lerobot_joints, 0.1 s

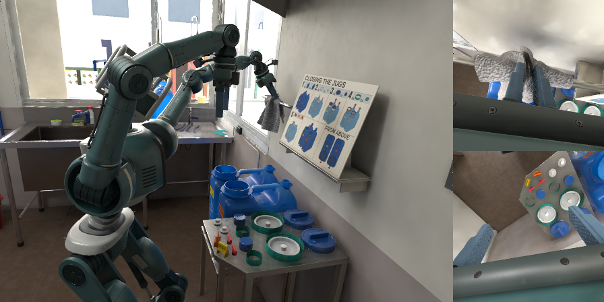R joints 162 2 -127 62 -16 108 -134, 351 -24 1316, 0 0 -100, 0 100 0, 110. L joints -20 143 14 50 -47 75 8, 525 547 1295, 53 23 -82, 39 -92 0, 14. Torso joints 345. Base. Camera 471 -901 1482, -11 94 -32, 99 13 6
{"right_j1.pos": 162.4, "right_j2.pos": 1.6, "right_j3.pos": -127.2, "right_j4.pos": 61.5, "right_j5.pos": -15.7, "right_j6.pos": 108.2, "right_j7.pos": -133.6, "right_grip.pos": 100, "left_j1.pos": -19.6, "left_j2.pos": 142.6, "left_j3.pos": 13.7, "left_j4.pos": 49.6, "left_j5.pos": -47.0, "left_j6.pos": 75.0, "left_j7.pos": 7.5, "left_grip.pos": 13, "t1.pos": 344.6, "forward.pos": 0.0, "left.pos": 0.0, "turn_left.pos": 0.0}

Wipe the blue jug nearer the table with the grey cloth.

{"right_j1.pos": 162.2, "right_j2.pos": 1.4, "right_j3.pos": -127.2, "right_j4.pos": 61.2, "right_j5.pos": -15.7, "right_j6.pos": 108.3, "right_j7.pos": -133.7, "right_grip.pos": 100, "left_j1.pos": -19.9, "left_j2.pos": 142.5, "left_j3.pos": 13.5, "left_j4.pos": 49.8, "left_j5.pos": -47.3, "left_j6.pos": 74.5, "left_j7.pos": 7.5, "left_grip.pos": 7, "t1.pos": 344.4, "forward.pos": -0.1, "left.pos": -0.2, "turn_left.pos": 0.0}
